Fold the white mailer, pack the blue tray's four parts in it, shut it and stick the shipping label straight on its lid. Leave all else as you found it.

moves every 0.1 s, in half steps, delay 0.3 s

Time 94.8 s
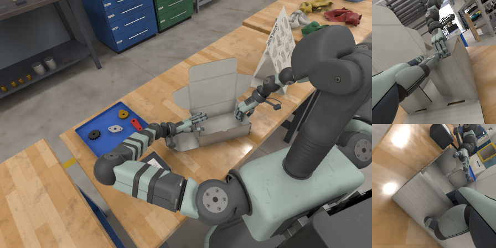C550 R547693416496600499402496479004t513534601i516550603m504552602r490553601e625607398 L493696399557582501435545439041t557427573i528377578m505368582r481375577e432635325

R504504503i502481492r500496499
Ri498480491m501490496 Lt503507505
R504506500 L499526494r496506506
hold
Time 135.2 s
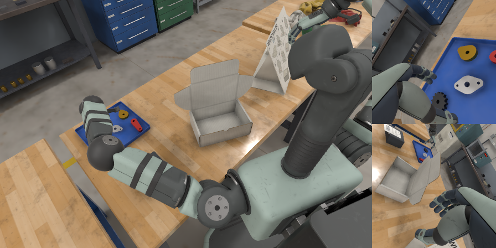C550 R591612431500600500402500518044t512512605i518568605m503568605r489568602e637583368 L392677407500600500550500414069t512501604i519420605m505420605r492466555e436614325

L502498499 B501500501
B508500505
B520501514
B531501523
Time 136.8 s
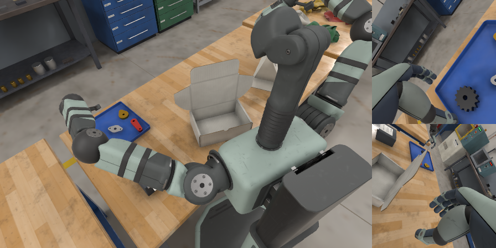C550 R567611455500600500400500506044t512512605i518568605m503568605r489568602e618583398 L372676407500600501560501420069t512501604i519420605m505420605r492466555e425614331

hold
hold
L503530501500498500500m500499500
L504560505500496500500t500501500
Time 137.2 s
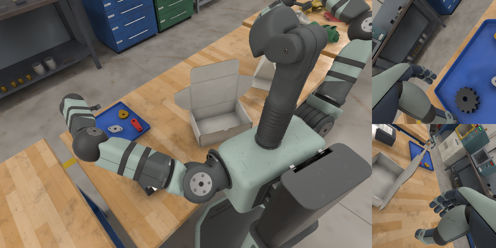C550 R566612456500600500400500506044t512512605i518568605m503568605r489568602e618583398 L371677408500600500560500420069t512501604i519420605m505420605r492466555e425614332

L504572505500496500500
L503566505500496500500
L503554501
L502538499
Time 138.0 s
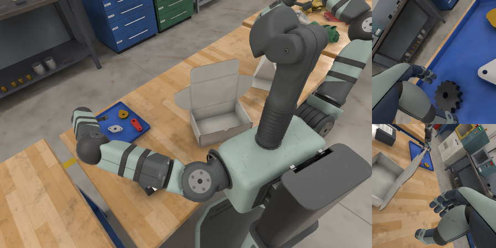C550 R566612456500600500400500506044t512512605i518568605m503568605r489568602e618583398 L372696409500600500562500422070t512502604i519420605m505420605r492466555e423623334

hold
hold
L502500499
Lt500496500i501504500m500504500
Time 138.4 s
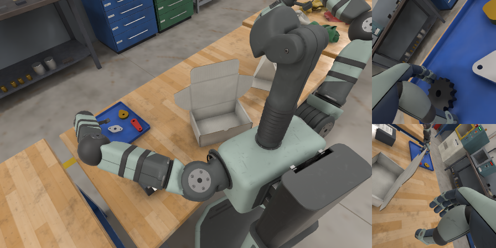C550 R566612456500600500400500506044t512512605i518568605m503568605r489568602e618583398 L372700409500600500562500422070t512502604i519420605m505419605r492466555e422624335

Lt500492500i501508500m500507500
Lt500489500i500511500m500510500
Lt500488500i500511500m500512500
Lt500488500m500512500
Lt501499500i500501500m500503500
Lt502484499i499507500m500505499r500500499
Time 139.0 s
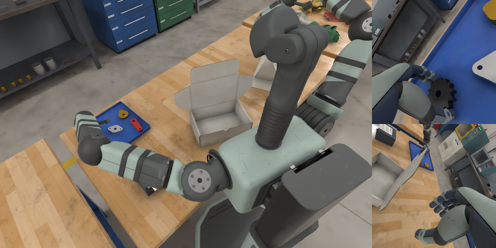C550 R566612456500600500400500506044t512512605i518568605m503568605r489568602e618583398 L372700410500600500562500422055t512495604i520428605m505426605r492466555e422625335

Lt503468494i498515498m500512497r500500497
Lt503458489i498521497m500518496
hold
L501490497t503459488i498523496m499520495r500500498
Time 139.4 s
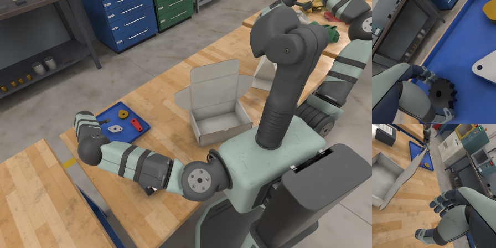C550 R566612456500600500400500506044t512512605i518568605m503568605r489568602e618583398 L372700409500600500562500422052t513494604i520429605m505429605r492466555e422625335

L501472497t504459488r500500498
L502446499r500500498
L503422501
L510404497500502500500r500500498
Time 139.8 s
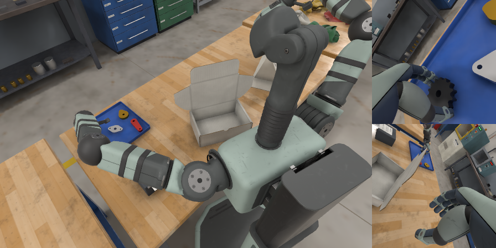C550 R566612456500600500400500506044t512512605i518568605m503568605r489568602e618583398 L372699409500600499563499422050t512492604i520429605m505430605r492466552e422624335

L520396495500506500500
L543402493500518500500e509460469
L575418486500530500500r500499498e506466448
L600436478500540500500
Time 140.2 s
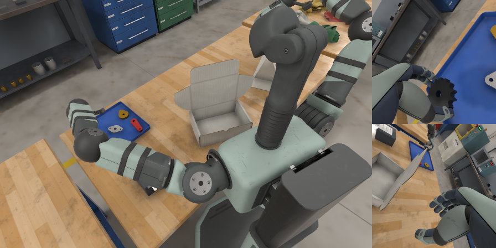C550 R566612456500600500400500506044t512512605i518568605m503568605r489568602e618583398 L373682409500600500562500421050t512492605i520429605m504430605r492466550e424617333

L616448477500546500500
L621456479500550500500
L623460478500550500500m501519495r500499499
L625460478500550500500
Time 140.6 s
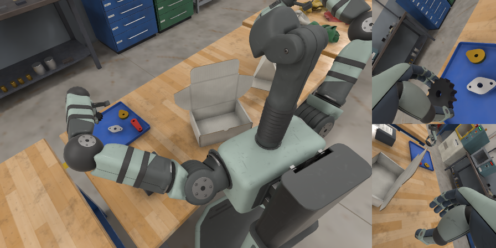C550 R566612456500600500400500506044t512512605i518568605m503568605r489568602e618583398 L390665406500600500540500408050t512492605i520429605m504430605r492465548e426608321

L625458478499550498500
L624458476499550498500e504496480
L622460477499550498500e499504489
L623460478499550498500e498502501
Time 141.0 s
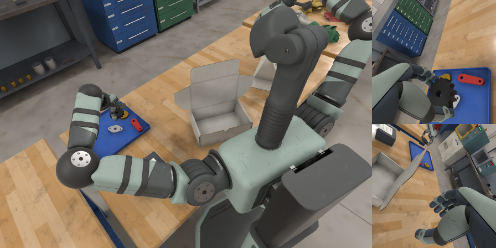C550 R566612456500600500400500506044t512512605i518568605m503568605r489568602e618583398 L417656401499600500503500400050t512492605i521430605m505430605r492464547e427606310

L623460478500550500500e502494508
L623460478500550500500
L623460478499550498500
L625468484499548498500
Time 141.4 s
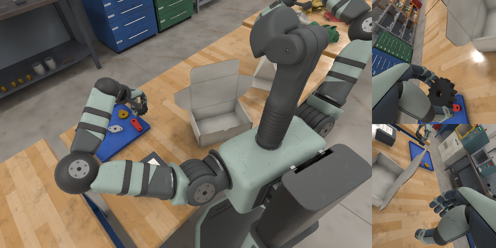C550 R566612456500600500400500506044t512512605i518568605m503568605r489568602e618583398 L444648396500600500466500406050t512492605i521430605m506430605r492464547e428605307

L629484491499546498500
L626506504499540498500
L620526520499532498500
L615546531501526497500
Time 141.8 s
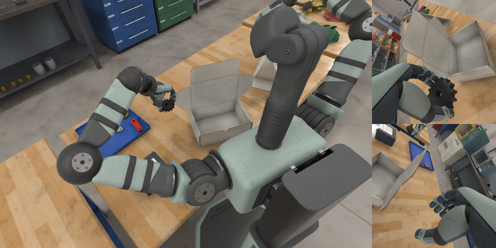C550 R566612456500600500400500506044t512512605i518568605m503568605r489568602e618583398 L471640393499600500434500425050t512492605i521430605m506430605r492464547e431600309

L608562539501520497500
L603568543501516497500
L601570544501514497500
L599570543501514497500
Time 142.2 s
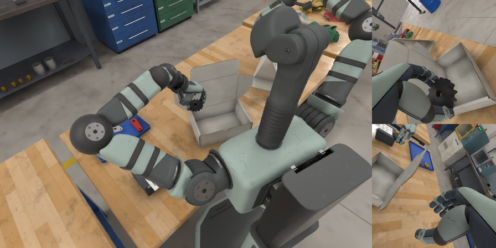C550 R566612456500600500400500506044t512512605i518568605m503568605r489568602e618583398 L497648397499600500418499442050t512492605i521430605m506430605r492464547e436594324

L596570542502514499500
L588564540502512499500
L573552531501510497500t506459487
L550534520501506497500e534526552
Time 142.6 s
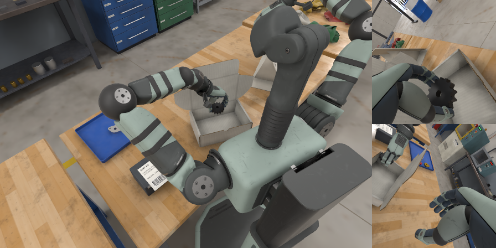C550 R566612456500600500400500506044t512512605i518568605m503568605r489568602e618583398 L518664407499600500412499452050t512492605i521430605m506430605r492464547e446592347

L520514508e512518525
hold
hold
hold
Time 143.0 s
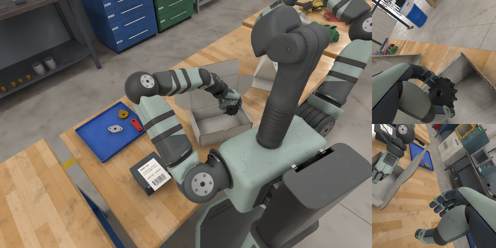C550 R567612456500600500400500506044t512512605i518568605m503568605r489568602e618583398 L532674413500600500409500458050t514492605i521429605m506430605r492464547e457597364

hold
hold
hold
L496496497
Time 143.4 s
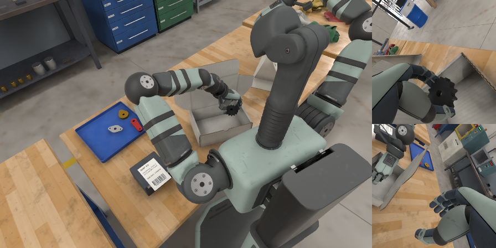C550 R566612456500600500400500506044t512512605i518568605m503568605r489568602e618583398 L532674413500600500409500458050t514492605i521429605m506430605r492464547e457598365

Lt503459487
hold
L501498497
L501504497
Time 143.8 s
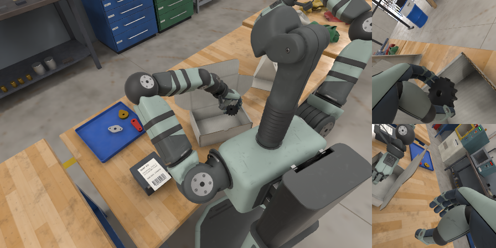C550 R566612456500600500400500506044t512512605i518568605m503568605r489568602e618583398 L532674414500600500409500458050t514492605i521429605m506430605r492464547e457598365

L497530499
L493562503
L495580503
L497582499
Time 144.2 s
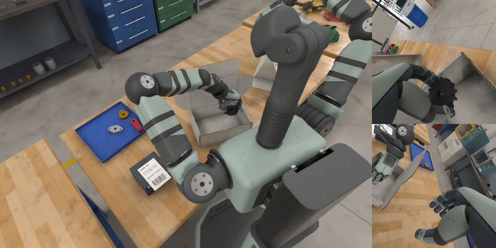C550 R566612456500600500400500506044t512512605i518568605m503568605r489568602e618583398 L532675414500600500409500458050t514492605i521429605m506430605r492464547e457598365

L499568498
L499550498
L500536496t502459487
L498526496
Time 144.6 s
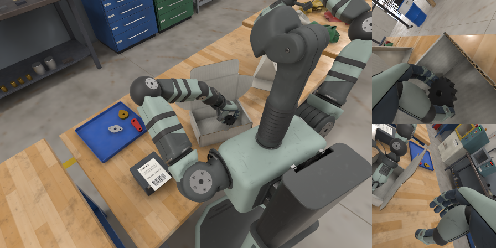C550 R566612456500600500400500506044t512512605i518568605m503568605r489568602e618583398 L531692414500600500409500458050t513492605i521429605m506430605r492464547e458606371

L499512498
hold
hold
Lt503468493i498517498m500515497
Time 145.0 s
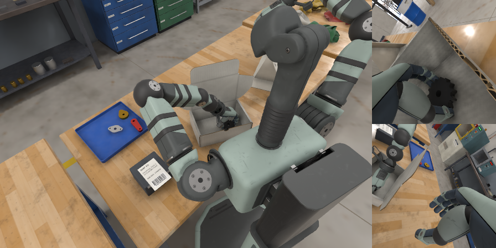C550 R566612456500600500400500506044t512512605i518568605m503568605r489568602e618583398 L531700414501600500409501458050t512492604i521430605m506430605r492464547e458612375

L499498498t501489500i499506500m500505500
L499496498t500501500i500499500m500499500
L499490498
L499474498i500499500m500499500e497492493
L500458496t500500499i500499500m500499500e496480487
L500442496t500502500i500497500m500497500r500500501e498468481
L498426496t500506500i500494500m500494500r500501504e499460474
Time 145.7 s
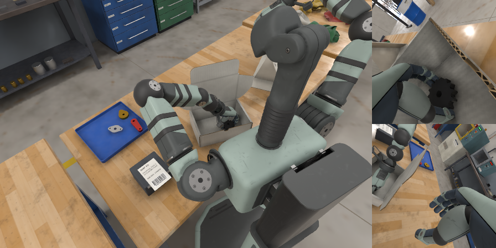C550 R566612456500600500400500506044t512512605i518568605m503568605r489568602e618583398 L531699414500600500409500458054t512495605i521428605m506428605r492464547e458611375

L498410496t501507500i499491500m500491500r500501505e497454466
L493396495t501508500i499492500m500489500e494450456
L468394484500496500500t501508500i499490499m500489500r500501504e478452440
L440400473500492500500t500507500i500492499m500492500r500501504
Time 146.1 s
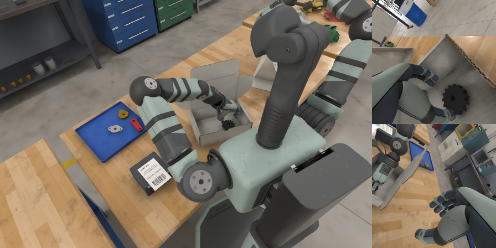C550 R566612456500600500400500506044t512512605i518568605m503568605r489568602e618583398 L531687414500600500409500458059t512497604i521425605m506425605r492464548e457604370

L418414464500488500500i500495499
L405422459500486500500i500499500m500499500
L400426459498486501500i500502501m500501500
L400426459498484501500m500502500
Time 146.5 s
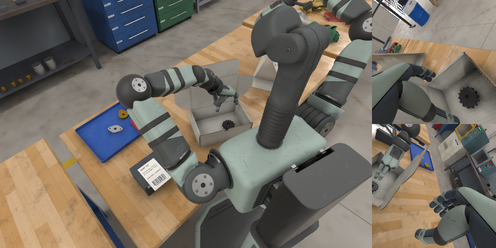C550 R567612456500600500400500506044t512512605i518568605m503568605r489568602e618583398 L524665412500600500411500455081t513507604i520413605m506412606r492466553e452594356

L398432463500482500500e460508408
L392442470500480500500e468516420
L383466488498470501500e477516438
L378494510498460501500
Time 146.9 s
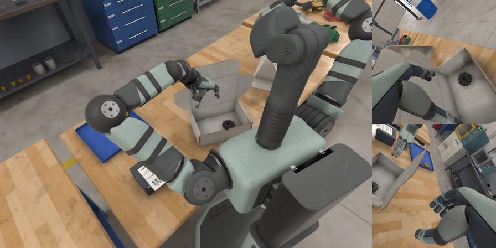C550 R566612456500600500400500506044t512512605i518568605m503568605r489568602e618583398 L503648403500600500417500445081t512508604i520413605m506412605r492466555e441591333

L382522532500456500500
L388544545501452502500
L396556550499452503500
L397560554498452501500
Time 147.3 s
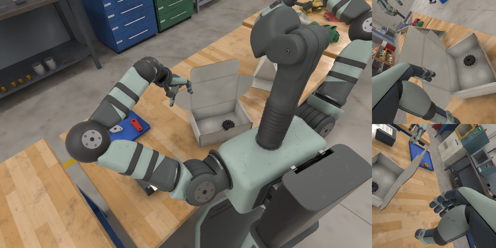C550 R566612456500600500400500506044t512512605i518568605m503568605r489568602e618583398 L477640400501600500431501428081t512508604i520413605m506413605r492466555e434595318

L399560553501450502500
L399560553501450502500
L402558554501452502500
L400558555501452502500e493530554
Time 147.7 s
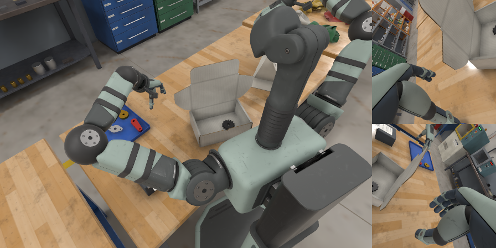C550 R566612456500600500400500506044t512512605i518568605m503568605r489568602e618583398 L453651412501600499462500408081t512508604i520413605m506413605r492466555e431599321

L400560555503452501500
L399560553503450501500
L399558553501450502500
L405556552500454500500
